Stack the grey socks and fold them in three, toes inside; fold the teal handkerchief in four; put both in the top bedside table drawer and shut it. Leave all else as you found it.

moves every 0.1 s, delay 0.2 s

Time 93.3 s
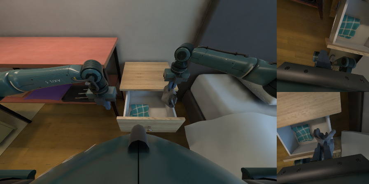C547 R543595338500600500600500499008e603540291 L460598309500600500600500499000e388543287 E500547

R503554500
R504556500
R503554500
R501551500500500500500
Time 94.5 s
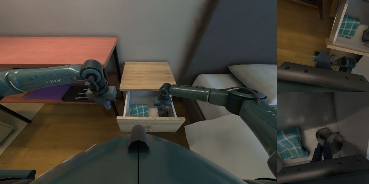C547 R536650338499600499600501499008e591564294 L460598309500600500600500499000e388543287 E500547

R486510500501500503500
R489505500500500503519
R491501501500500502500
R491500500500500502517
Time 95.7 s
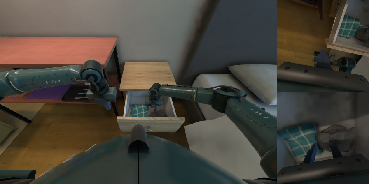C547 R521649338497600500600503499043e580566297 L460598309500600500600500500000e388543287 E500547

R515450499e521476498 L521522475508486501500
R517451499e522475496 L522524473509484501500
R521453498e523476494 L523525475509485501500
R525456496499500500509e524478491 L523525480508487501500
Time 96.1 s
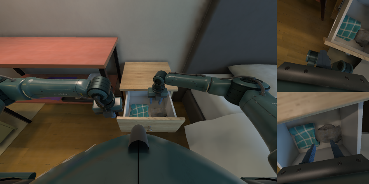C547 R525628338500600500600500499048e588556298 L466605302498600509599501515000e393547290 E500547

R531461492e529481485 L524527490506492501500
R537465488499500500506e534481479 L524528499504496501500
R542467485 L524529505503498501500
R543469484500500500507 L523528507
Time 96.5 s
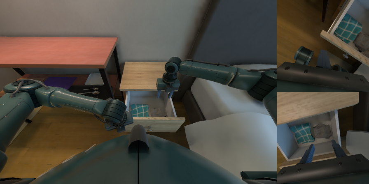C547 R538607335500600500600500499061e598546294 L477617294493598520595500532000e406557296 E500547

R543470484 L523528508502500500500
R540473485 L522526507
R531479488 L517520505501500500500
R521486492 L511513504501500500500
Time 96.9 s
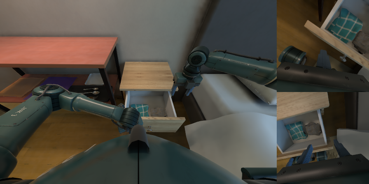C547 R556593329500600500600500499070e613540282 L487629297491597523594500534000e418565299 E500547

R510493496 L505507502
R503498499
hold
hold
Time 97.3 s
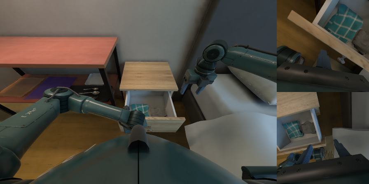C547 R564588326500600500600500499070e619537274 L491634298491597524594500534000e423568299 E500547

L503499505501501500500
L505499510502501501500
L508499518503500501500
L509499525503500501500
L508500534505500501500
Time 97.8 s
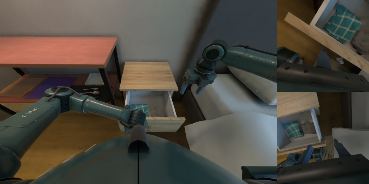C547 R564588326500600500600500499070e619537275 L492634300491596526594500533000e424568299 E500547

L507500542507500502500
L505500546507500502500
L504500546507501502500
L503499547507500502500
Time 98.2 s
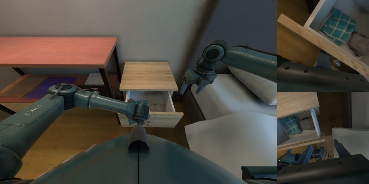C547 R564588326500600500600500499070e619537275 L495634311489595531594500533000e429565301 E500547

L503499546507500502500
L503499546507500502500
L503500546507500503500
L503500545507500503500
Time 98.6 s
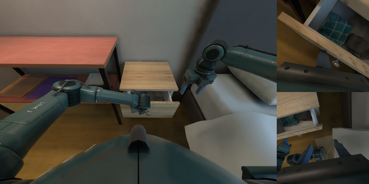C547 R564588326500600500600500499070e619537275 L497634333486590541594500533000e433562303 E500547

L503500542507501502500
L502500535506501502500
L501500527505500502500
L501500519504500501500
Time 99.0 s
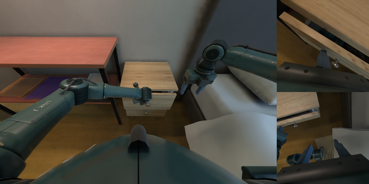C547 R564588326500600500600500499070e619537275 L498634352483585550594500533000e440561304 E500547

L500500516503500501500
L500500512
L500500513503500500500
L499500514
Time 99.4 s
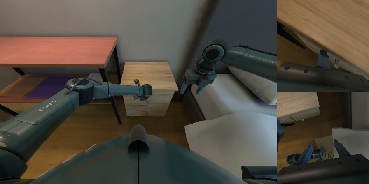C547 R564588326500600500600500499070e619537275 L498634361481582554594500533000e445561304 E500547

hold
hold
hold
hold
L500500516
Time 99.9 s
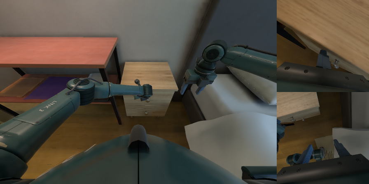C547 R564588326500600500600500499070e619537275 L498634361480582554594501533000e445561304 E500547

L500500519
hold
hold
L498498513503501499510
L496494506502501498515
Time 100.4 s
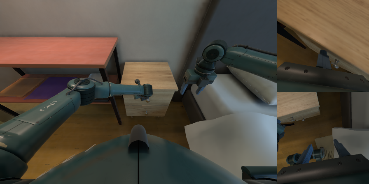C547 R564588326500600500600500499070e619538275 L499634361480583553594502534000e446561304 E500547

L494488492499501497500e481495502
L493481477497502497516e472492502
L487478463492503497500
L483477460489504497513
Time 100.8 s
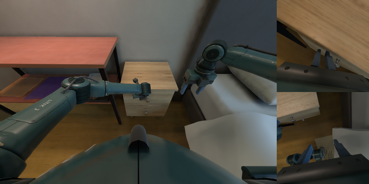C547 R564588326500600500600500499070e619538274 L496630358482584550594500533019e442560304 E500547

L480473461487507497500
L478471462486509498512
L476470464485509498500
L476471464484509498512
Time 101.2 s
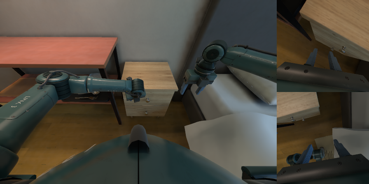C547 R564588326500600500600500499070e619537275 L489620342490592538597501525041e426554304 E500547

L476471464484510498500
L476470463485510498513
L478471465486509498500
L480474468486508499500
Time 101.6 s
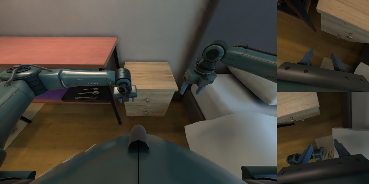C547 R564588326500600500600500499070e619537275 L479608327497598518599501510062e410547301 E500547

L485481476489506499500
L489487484493504499500
L494494492496502500500
L498498497
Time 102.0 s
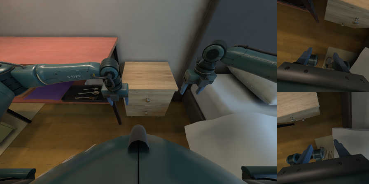C547 R564588326500600500600500499070e619537275 L472598316500600502600500500070e400542296 E500547

hold
hold
hold
hold
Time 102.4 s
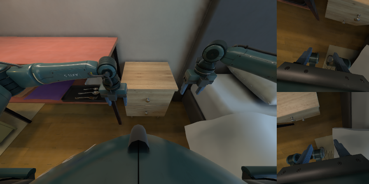C547 R564588326500600500600500499070e619537275 L471597314500600500600500499070e399542295 E500547

hold
hold
hold
hold
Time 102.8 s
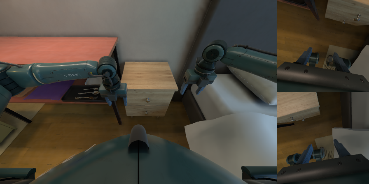C547 R564588326500600500600500499070e619537275 L471597314500600500600500499070e399542295 E500547

hold
hold
hold
hold
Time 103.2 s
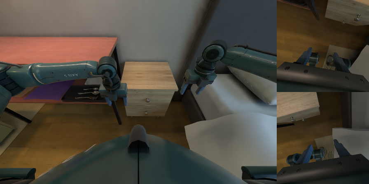C547 R564588326500600500600500499070e619537275 L471597314500600500600500499070e399542295 E500547

done
